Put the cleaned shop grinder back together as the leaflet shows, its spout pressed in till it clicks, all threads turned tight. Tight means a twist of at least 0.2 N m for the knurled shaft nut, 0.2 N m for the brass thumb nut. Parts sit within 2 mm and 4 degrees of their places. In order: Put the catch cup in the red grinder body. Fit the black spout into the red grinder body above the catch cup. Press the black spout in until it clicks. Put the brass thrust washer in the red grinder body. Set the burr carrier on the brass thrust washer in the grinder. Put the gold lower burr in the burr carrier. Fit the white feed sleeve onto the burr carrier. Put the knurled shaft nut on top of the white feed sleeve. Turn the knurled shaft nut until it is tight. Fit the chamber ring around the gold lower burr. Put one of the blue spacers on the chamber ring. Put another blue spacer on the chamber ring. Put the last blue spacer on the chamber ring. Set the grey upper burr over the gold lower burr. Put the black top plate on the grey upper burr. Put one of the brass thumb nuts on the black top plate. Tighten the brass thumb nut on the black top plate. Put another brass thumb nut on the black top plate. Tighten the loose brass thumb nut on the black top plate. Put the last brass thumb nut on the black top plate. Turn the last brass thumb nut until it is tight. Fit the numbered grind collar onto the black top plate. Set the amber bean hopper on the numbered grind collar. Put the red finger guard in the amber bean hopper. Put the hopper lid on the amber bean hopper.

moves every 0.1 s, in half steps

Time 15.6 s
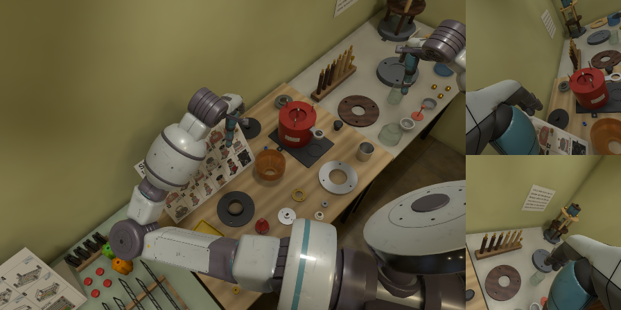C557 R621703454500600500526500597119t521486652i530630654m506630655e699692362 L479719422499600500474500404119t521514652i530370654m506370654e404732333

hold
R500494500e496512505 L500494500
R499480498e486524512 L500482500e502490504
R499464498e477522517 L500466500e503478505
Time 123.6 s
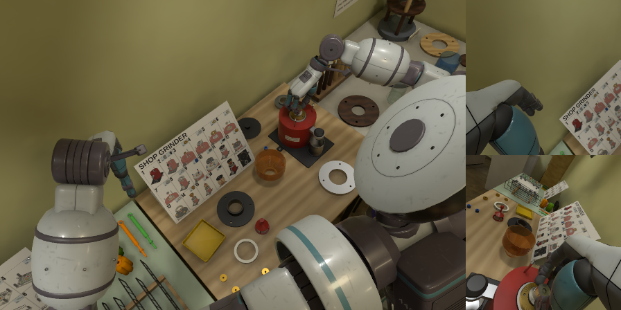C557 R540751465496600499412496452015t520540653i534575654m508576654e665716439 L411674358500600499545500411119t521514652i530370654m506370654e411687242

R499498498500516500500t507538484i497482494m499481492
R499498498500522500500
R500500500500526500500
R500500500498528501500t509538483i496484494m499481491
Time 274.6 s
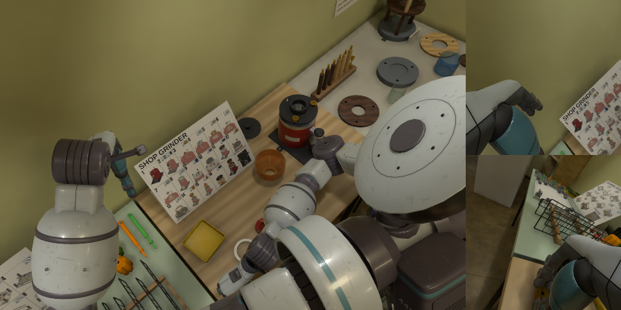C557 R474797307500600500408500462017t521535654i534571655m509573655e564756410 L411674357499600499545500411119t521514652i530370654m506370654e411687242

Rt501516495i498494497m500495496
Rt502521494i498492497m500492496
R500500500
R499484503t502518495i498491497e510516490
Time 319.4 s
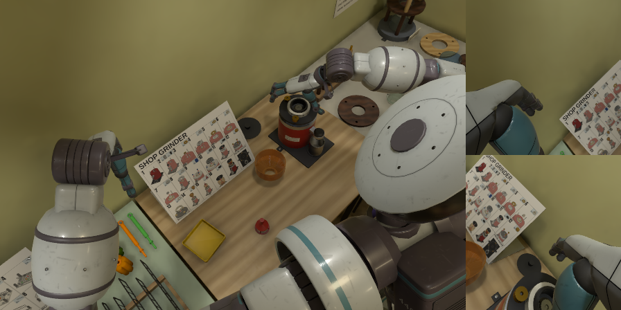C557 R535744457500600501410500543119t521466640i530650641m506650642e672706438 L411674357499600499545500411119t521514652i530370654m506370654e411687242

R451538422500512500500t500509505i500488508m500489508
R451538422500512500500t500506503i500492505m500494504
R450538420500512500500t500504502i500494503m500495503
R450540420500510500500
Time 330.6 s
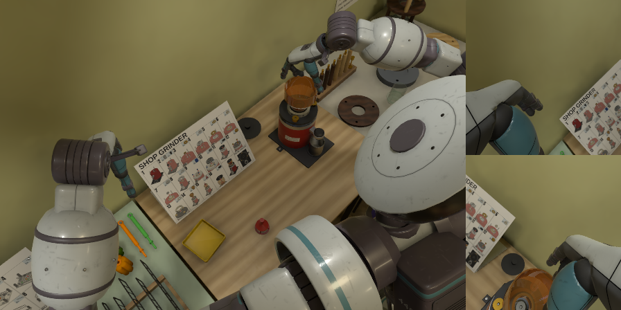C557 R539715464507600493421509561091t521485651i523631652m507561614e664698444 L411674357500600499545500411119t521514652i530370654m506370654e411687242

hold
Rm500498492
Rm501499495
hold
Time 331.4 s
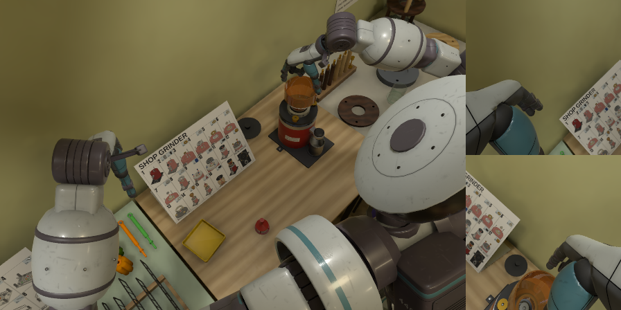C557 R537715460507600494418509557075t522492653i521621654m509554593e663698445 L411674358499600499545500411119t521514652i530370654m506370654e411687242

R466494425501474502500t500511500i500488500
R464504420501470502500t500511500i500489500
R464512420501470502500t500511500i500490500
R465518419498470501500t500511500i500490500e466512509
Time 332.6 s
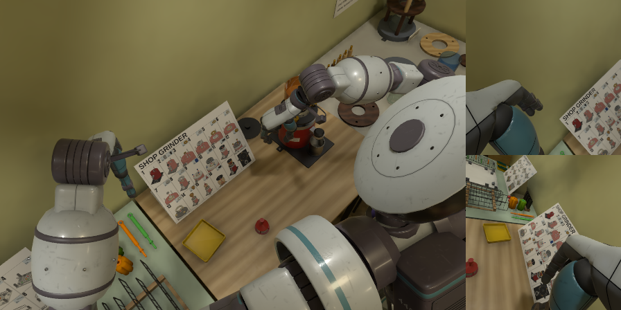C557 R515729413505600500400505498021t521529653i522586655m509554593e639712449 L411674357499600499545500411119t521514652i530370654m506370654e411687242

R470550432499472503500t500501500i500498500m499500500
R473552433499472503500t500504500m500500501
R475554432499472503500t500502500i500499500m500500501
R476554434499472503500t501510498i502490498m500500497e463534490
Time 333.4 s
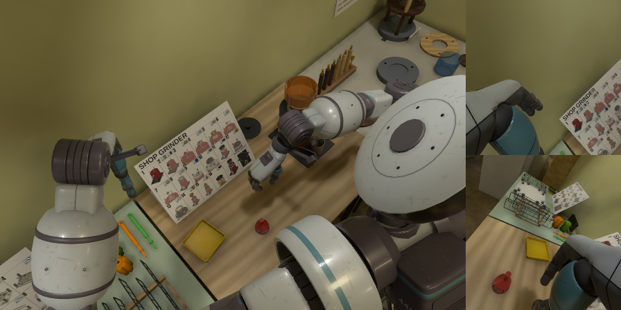C557 R502754382502600502411502455015t522533653i523582654m509554593e621729445 L411674357499600499545500411119t521514652i530370654m506370654e411687242

R486558432496474502500
R489556433498476501500
R491552437499476503500
R493542449499480503500
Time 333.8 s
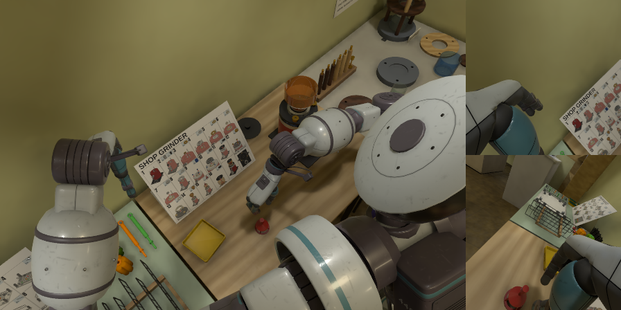C557 R500765369501600501420501440015t522533653i523583654m509554593e613737440 L411674357499600499545500411119t521514652i530370654m506370654e411687242

R496532463498486501500
R497516481498492501500
R499504494
hold
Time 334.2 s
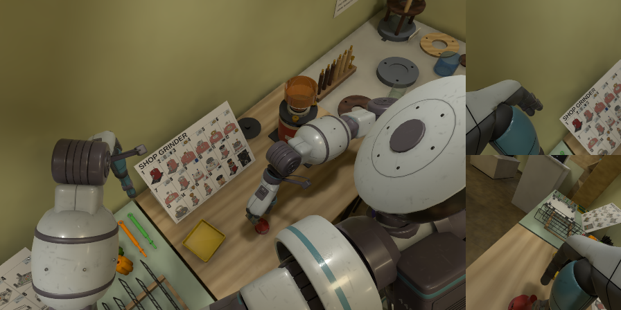C557 R498771362500600500426500433015t522533653i523583654m509554593e611740438 L411674357499600499545500411119t521514652i530370654m506370654e411687242

hold
R501514502
R501530502
R500540500
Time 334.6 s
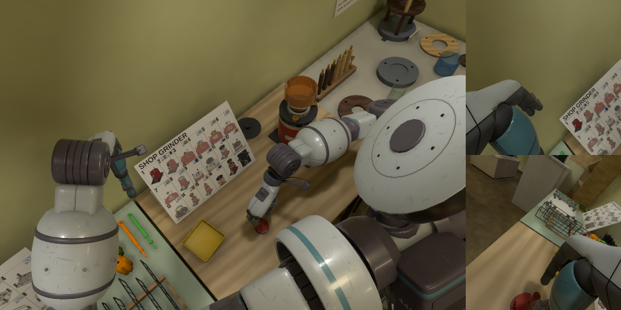C557 R499775363500600500426500433015t522533653i523583654m509554593e612741438 L411674357500600499545500411119t521514652i530370654m506370654e411687242

R500540500502500499500
R499532503e505506497
R500524500
hold
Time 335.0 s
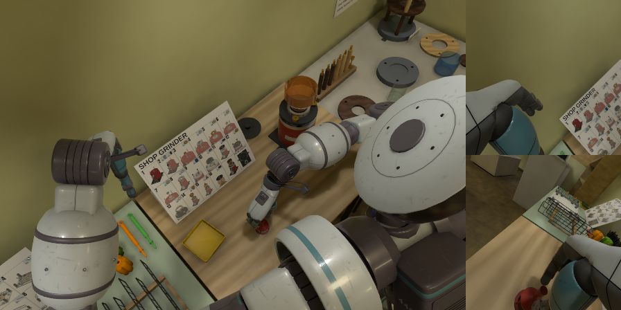C557 R499782363500600501426501433015t522533653i523583654m509554593e613744436 L411674357500600499545500411119t521514652i530370654m506370654e411687242

hold
R500500500
Rt500503500i500498500
Rt500505500i500497500
Ri500497500
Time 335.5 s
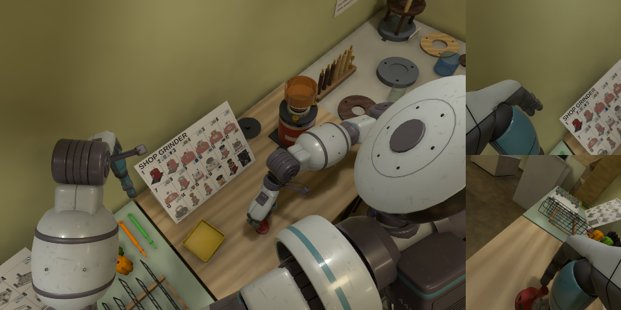C557 R499782363500600501426501433012t522535653i523582654m509554593e613744436 L411674357500600499545500411119t521514652i530370654m506370654e411687242

Rt499504500i500497500
Rt499503500i500497500
Rt500503500i501496500
Rt500503500i500496500
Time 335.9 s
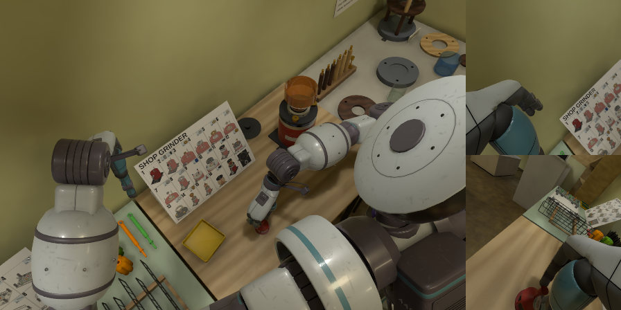C557 R499782363500600501426501433006t521539653i523578655m509554593e613744436 L411674357500600499545500411119t521514652i530370654m506370654e411687242

Rt500503500i500496500
Rt500503500i500496500
Rt500499500i500501500
Rt501504499i501496499m500500499
Rt501509497i501492497m500499496
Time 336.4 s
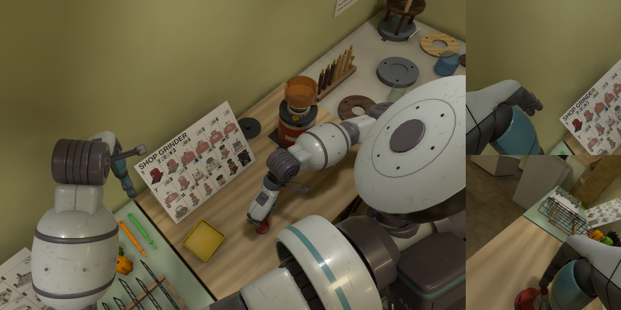C557 R499782363500600501426501433002t521542653i524575655m509554592e613744436 L411674357500600499545500411119t521514652i530370654m506370654e411687242

Rt501512496i502488496
Rm500500496
R498490501t501511497m500500496
R499474503m500500496
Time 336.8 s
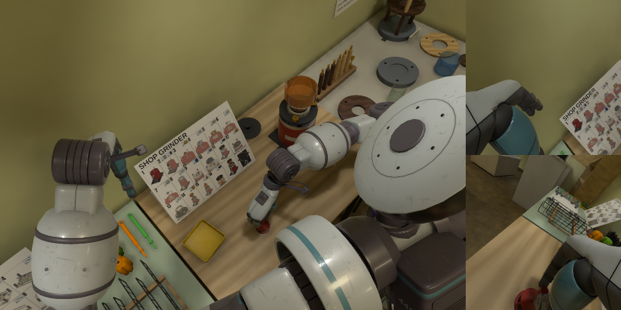C557 R498781363500600501426501433000t521543652i524574654m509554588e613744436 L411674357500600499545500411119t521514652i530370654m506370654e411687242

R500454513i501489497m500500496
R500440530t501512497m500500496
R501430545500502500500i502488496m500500496
R506424558500508500500m500500496
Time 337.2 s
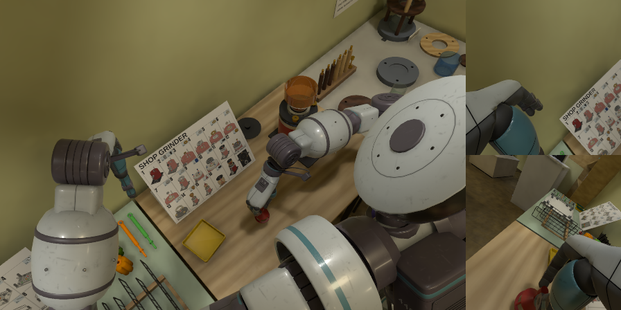C557 R499769369500600501425500434000t521543653i524574655m509554583e613737440 L411674357500600500545500411119t521514652i530370654m506370654e411687242

R513420566499514498500
R517418566499522498500t502512496m500501498e538446528
R522420566500530500500e545446524
R524420566500532500500
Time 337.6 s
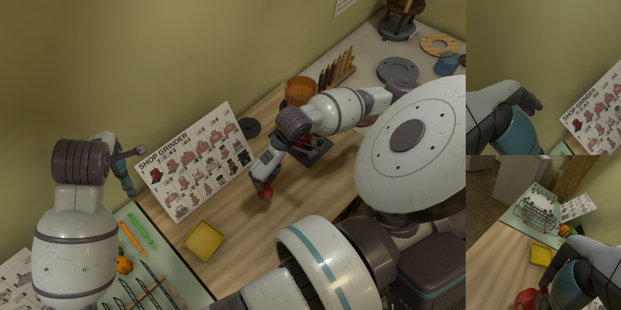C557 R503749385500600500414500449001t521543653i524574654m509555579e622726446 L411674357500600500545500411119t521514652i530370654m506370654e411687242

R527422567500534500500
R528424569500534500500
R529426571501532497500
R530426568501532497500
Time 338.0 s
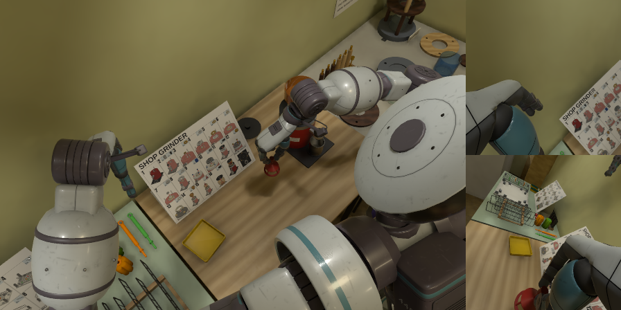C557 R509734398500600500405500469001t521543653i524574654m509555579e632715449 L411674357500600500545500411119t521514652i530370654m506370654e411687242

R531426570502534499500
R532428572500534500500
R533430573500534500500e545446503
R531430574502534499500e543446504
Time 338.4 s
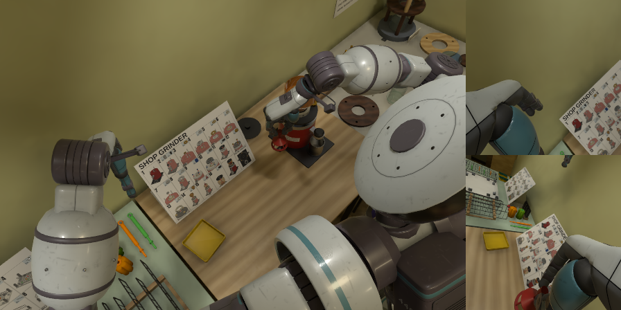C557 R517716415500600500400500498001t521543653i524574654m509555579e643704450 L411674357500600500545500411119t521514652i530370654m506370654e411687242

R532432576502534499500e541452501
R533436578500534500500e539456497
R534440580500534500500
R534444584502536499500
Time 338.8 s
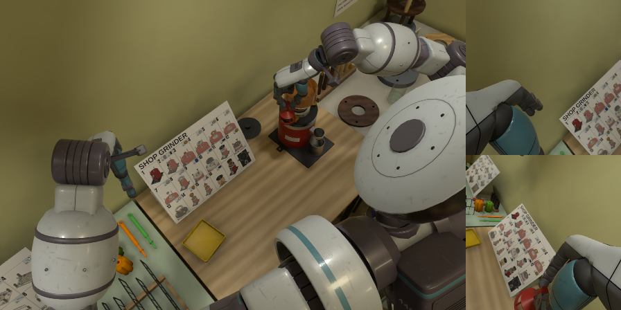C557 R525702432500600499403500524001t521543652i524574654m509555579e652695449 L411674357500600500545500411119t521514652i530370654m506370654e411687242

R535452586501538497500
R533460587502538499500
R533476587502538499500
R535492586502538499500
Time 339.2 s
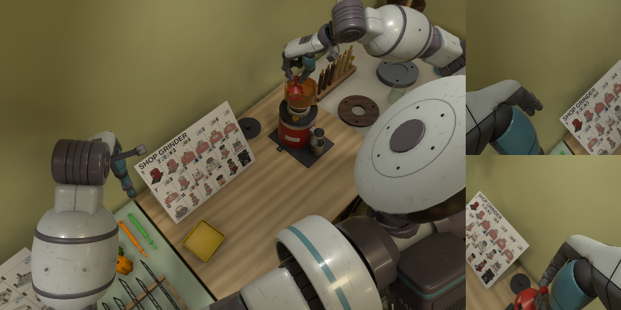C557 R533694451500600499414500551001t521543652i524574654m509555579e658689448 L411674357500600500545500411119t521514652i530370654m506370654e411687242

R535514581502530499500
R535534577502520499500e539506484
R529550557502510499500
R515558528
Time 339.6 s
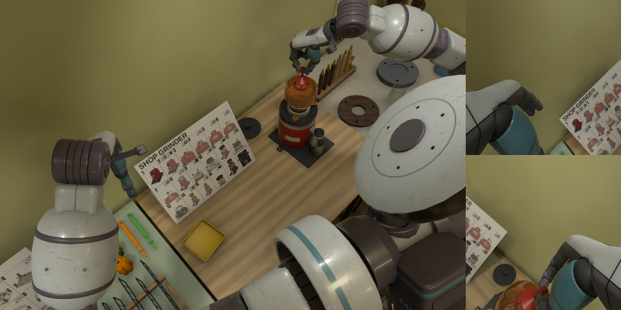C557 R539700465500600499421501562001t521543652i524574654m509555579e666691444 L411674358500600500545500411119t521514652i530370654m506370654e411687242

R504564507
R500562500
R499558498
R499550498
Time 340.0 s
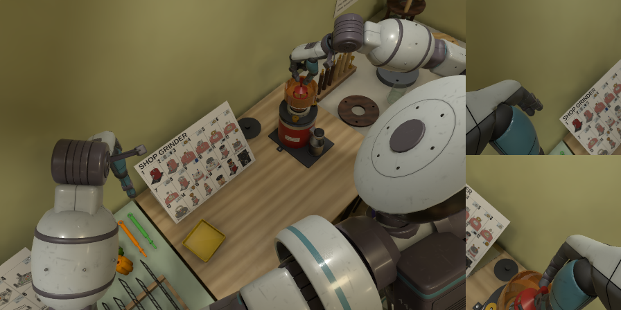C557 R540714466501600500421501562001t521543652i524574654m509555579e669697442 L411674357500600500545500411119t521514652i530370654m506370654e411687242

R500534500
R500514500
hold
hold
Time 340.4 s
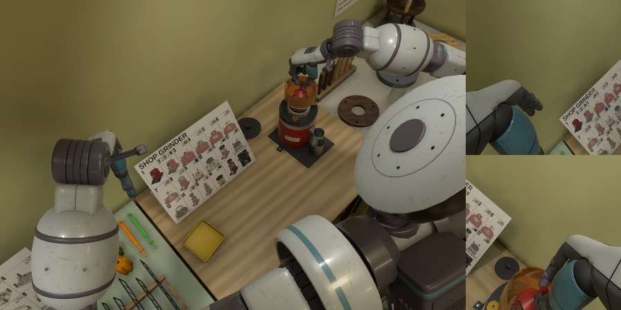C557 R540718466500600500421500562001t521543652i524574654m509555579e670698441 L411674357500600499545500411119t521514652i530370654m506370654e411687242

R501508497501500502500
R503514496502500504500
R503516496502500504500
R501512497
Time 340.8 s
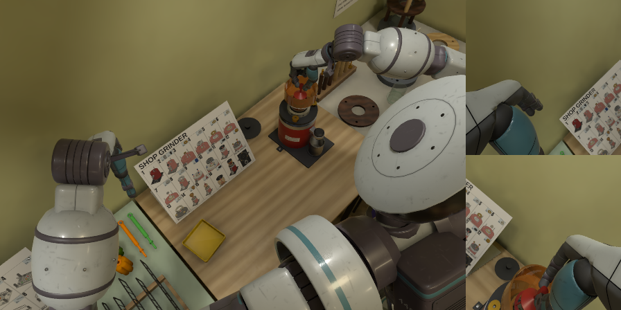C557 R540720465499600501421498562001t521543652i524574654m509555579e672700440 L411674357500600499545500411119t521514652i530370654m506370654e411687242

R501512497e505500497
R499514498e508496498
R500514500e505502497
R500516500e501508497
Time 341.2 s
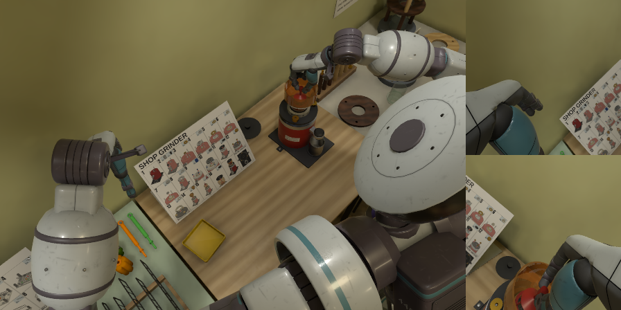C557 R540724465498600501421498562001t521543652i524574654m509555579e673700439 L411674357500600500545500411119t521514652i530370654m506370654e411687242

R500516500e505506497
R500516500
R500510500
hold
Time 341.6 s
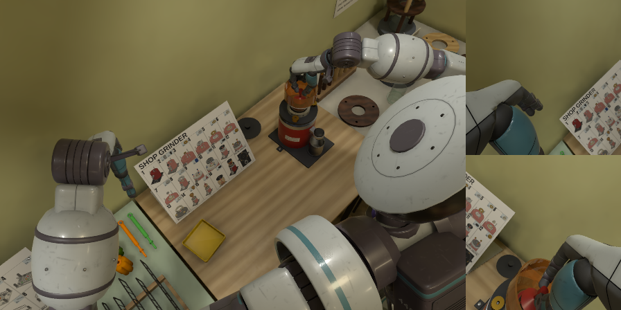C557 R540727465498600501421498562001t521543652i524574654m509555579e673701439 L411674357499600499545500411119t521514652i530370654m506370654e411687242

R500500500
hold
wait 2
Rt503512497m500501499
hold
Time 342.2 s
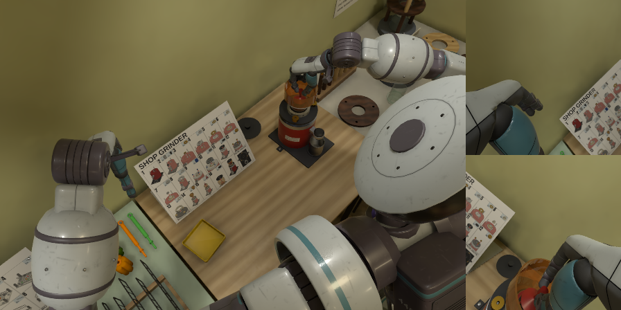C557 R540727465498600501421498562001t522543653i524574654m509555579e673701439 L411674357500600499545500411119t521514652i530370654m506370654e411687242

hold
R501500502
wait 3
Rt501506498i501494498
Rt500499500i500499500
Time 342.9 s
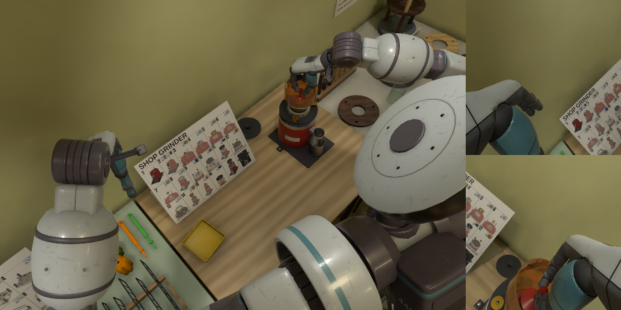C557 R540727465498600501421498562001t522543653i524574654m509556579e673701439 L411674357500600499545500411119t521514652i530370654m506370654e411687242

Ri500501500
hold
Rt500499500i500501500
Ri500501500
Rt500494500i499505500m500500501
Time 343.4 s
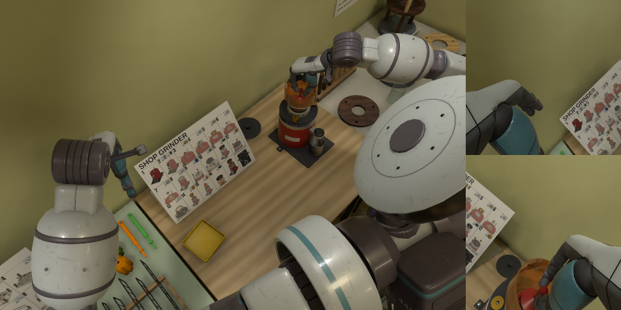C557 R540727465498600501421498562005t522541653i524576655m509556579e673701439 L411674357500600499545500411119t521514652i530370654m506370654e411687242

Rt500492500i499508500m500500502
Ri499506500m500498508
Rm500500507
Rm500500507
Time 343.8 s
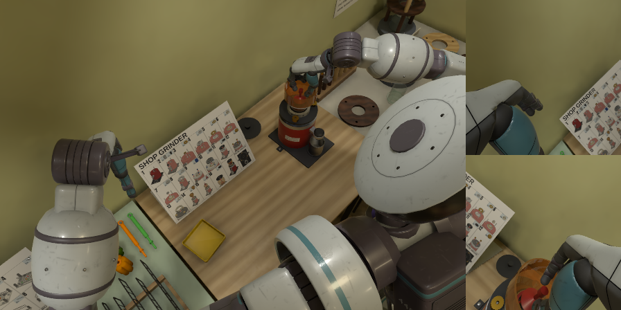C557 R540727465498600501421498562015t522533653i523583655m509555585e673701439 L411674357500600499545500411119t521514652i530370654m506370654e411687242

Rm500501505
R498492501m500500503
R498478501m500500503
R500468500
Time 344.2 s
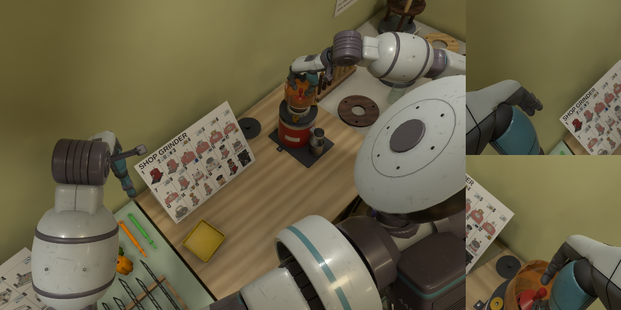C557 R540725465498600501421498562016t522533653i523583655m509555590e673700439 L411674357499600499545500411119t521514652i530370654m506370654e411687242

R500466500m500500502
R500474500m500500502
R500488500m500499502
hold
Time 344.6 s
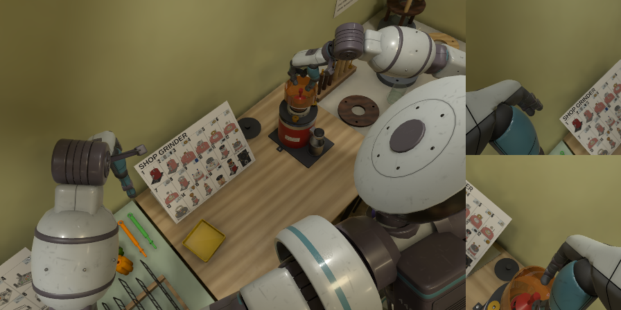C557 R540719465498600501421498562016t522533653i523583655m509555592e672699440 L411674357499600499545500411119t521514652i530370654m506370654e411687242

hold
R500480500
R500460500
R500452500
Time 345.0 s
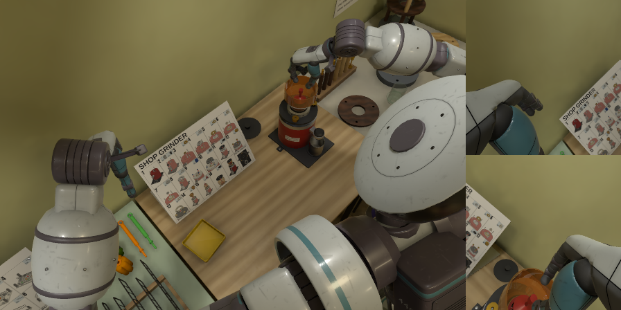C557 R540715465498600501421498562015t522533653i523583655m509554593e671697441 L411674358499600499545500411119t521514652i530370654m506370654e411687242

R500458500
R500474500
hold
hold
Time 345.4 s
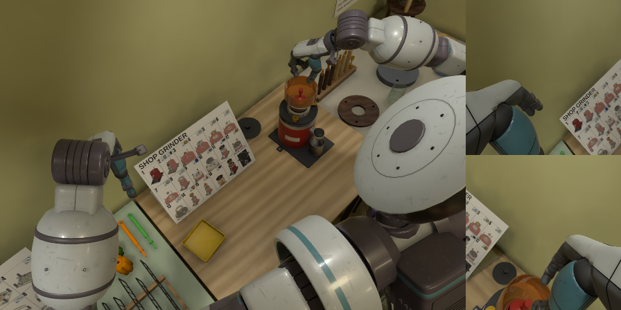C557 R540709465498600501421498562015t522533653i523583655m509554593e670695442 L411674357500600499545500411119t521514652i530370654m506370654e411687242

hold
hold
B498499495
B493497481
B486494463
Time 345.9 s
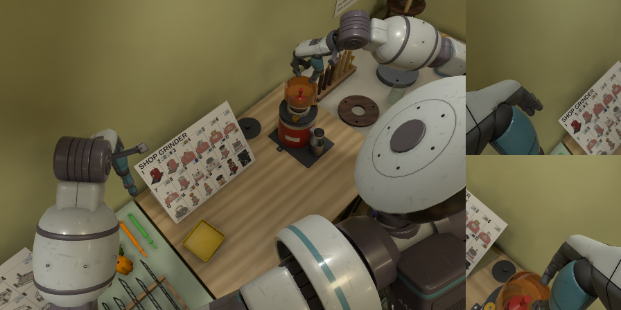C557 R544709465499600501423499564015t522533653i523583655m509554593e674695439 L413675361500600500543500410119t521514652i530370654m506370654e411687245

R507498501501500502500 B480492449
B476491442
B477491442
B481492450
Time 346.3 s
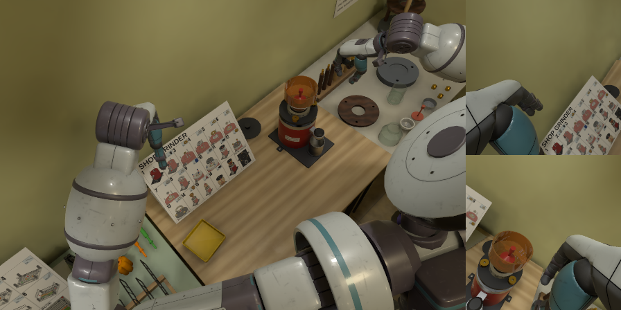C557 R576709462498600502433498574015t522533653i523583655m509554593e704695414 L432674377499600499529500404119t521514652i530370654m506370654e412687266

B487495466
B494498485
hold
hold
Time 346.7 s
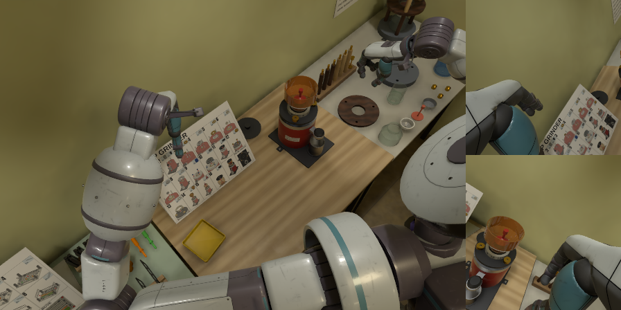C557 R594709458498600502439497579015t522533653i523583655m509554593e714695402 L443674386499600499521500402119t521514652i530370654m506370654e413687274

hold
hold
hold
hold
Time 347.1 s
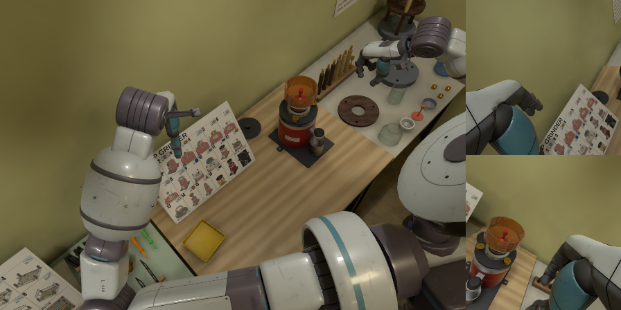C557 R593709458499600502439498579015t522533653i523583655m509554593e713695403 L442674386499600500521500402119t521514652i530370654m506370654e413687274

hold
hold
hold
Li501500500
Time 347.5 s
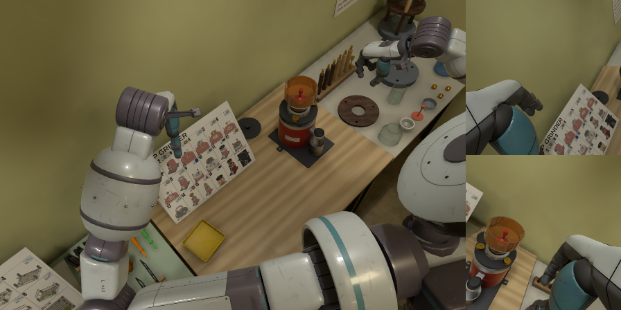C557 R593709458499600502439498579015t522533653i523583655m509554593e713695403 L442674386499600500521500402119t521514652i530370654m506370654e413687274

Li502500500m502500500
Li503500500m503500500
hold
hold
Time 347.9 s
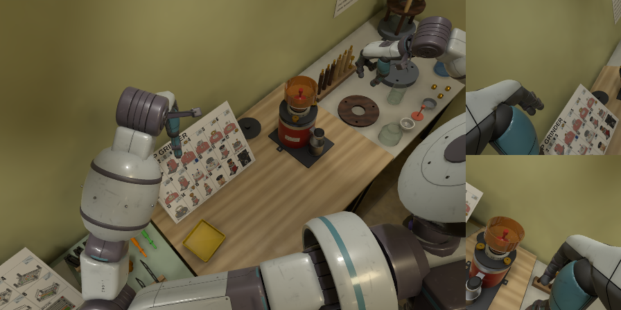C557 R594709458499600502439498579015t522533653i523583655m509554593e713695403 L442674386499600500521500402119t521514652i533371654m508370654e413687274

hold
Li501500500
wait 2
Le499510507
Le500518516
Le500520521
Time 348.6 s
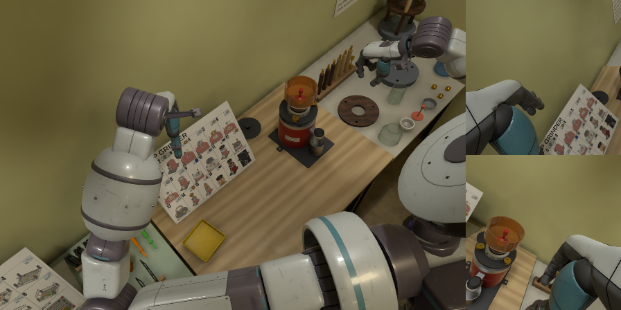C557 R594709458499600502439498579015t522533653i523583655m509554593e713695403 L442674386499600500521500402119t521514652i534371654m509370654e413689276

Le500520521
Le500526521
Le501526527
Le502528529
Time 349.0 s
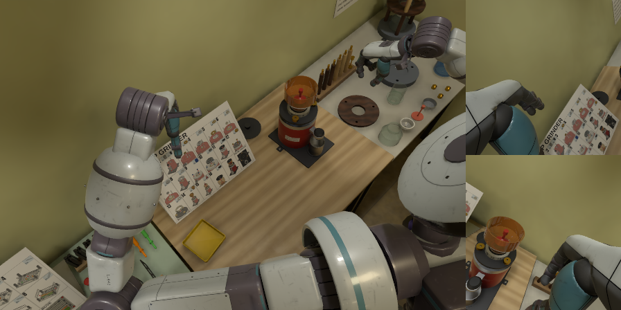C557 R594709458499600502439498579015t522533653i523583655m509554593e713695403 L442674386500600500521500402119t521514652i534371654m509370654e413695281

Le503530535
Le504534537
L501500502e504534541
Le505532538
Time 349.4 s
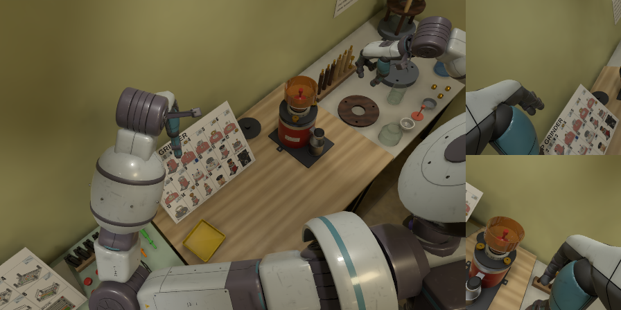C557 R594709458499600502439498579015t522533653i523583655m509554593e713695403 L442674386500600500521500402119t521514652i534371654m509370654e414702289

hold
hold
hold
hold
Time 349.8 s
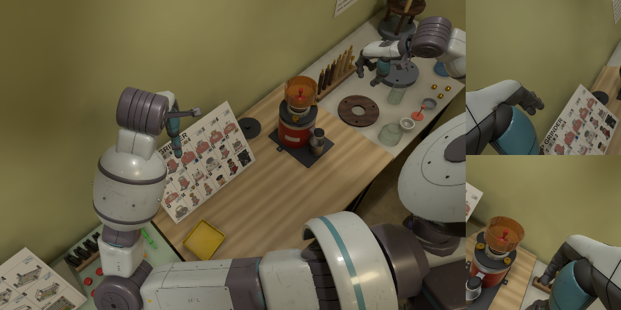C557 R594709458499600502439498579015t522533653i523583655m509554593e713695403 L442674386499600500521500402119t521514652i534371654m509370654e415705292

hold
hold
L505506518t500497501i500506501m500503500e495480491
L513512536t500494501i500509501m500507500e493466490
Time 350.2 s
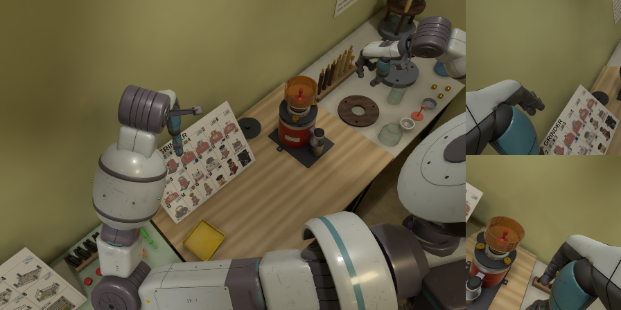C557 R594709458499600502439498579015t522533653i523583655m509554593e713695403 L443675388499600499521499402119t521512652i534375655m509372654e414703291

L520518555500498500500t500491501i500511500m500510500e493464508
L525524573500496500500t500490501i500510500m500510500e495470528
L529532580502486499500t500490500i500510500m500510500e500494555
L531536579502472499500t500489500i500510500m500511500e506512579
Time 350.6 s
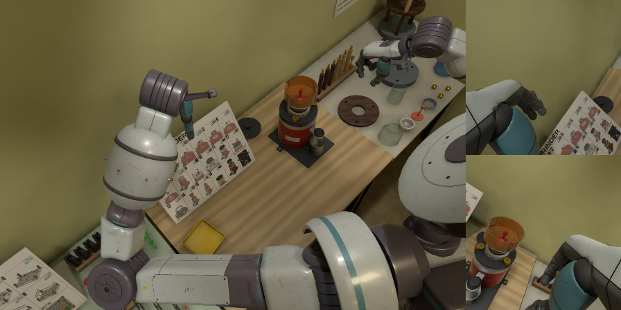C557 R594709458499600502439498579015t522533653i523583655m509554593e713695403 L448681403500600499529499404092t522499654i534388655m509385654e413697297

L537538578502466499500t500490500i500511500m500511500e507504580
L541534576503464501500t500490500i500511500m500511500e506484574
L543532572501464502500t500489500i500511500m500511500e507476576
L545530571501464502500t500490500i500511500m501511500e512474582
